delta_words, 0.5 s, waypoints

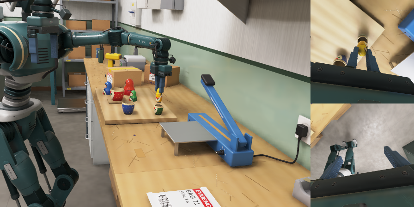R -339 151 967, 0 100 0, -17 0 -99, 110. L 38 346 1400, 0 100 0, 57 0 -82, 21. Base. Camera 1373, 2 28 96, 100 -5 0

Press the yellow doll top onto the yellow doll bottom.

R right 0 L right 1 down 21 tipaway 0 close 10 B500500500
